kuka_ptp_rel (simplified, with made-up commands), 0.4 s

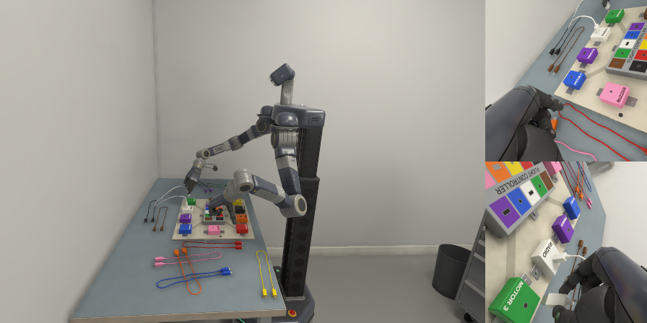R joints 46 59 -96 83 81 -41 -69, 533 -79 893, 43 2 -90, -1 100 2, 4, tips 15 33 123, 17 61 125, 7 45 63, -10 43 56, -22 42 51. L joints 94 33 -55 101 67 -102 -47, 356 373 964, -8 -11 -99, -82 57 0, 71, tips 15 12 123, 15 -104 124, 6 -44 74, -10 -40 66, -22 -39 60. Torso joints 653. Base. Camera 397 1345 1485, -11 -96 -27, -99 10 5

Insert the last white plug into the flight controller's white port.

R: PTP_REL {A1 -1.19, A2 -7.12, A3 -4.58, A4 14.67, A5 -27.83, A6 1.23, A7 24.70}
R: GRIP(0.0)
R: SET_index({index_x 0.4, index_y -1.1, index_z -0.7})
L: GRIP(71.0)
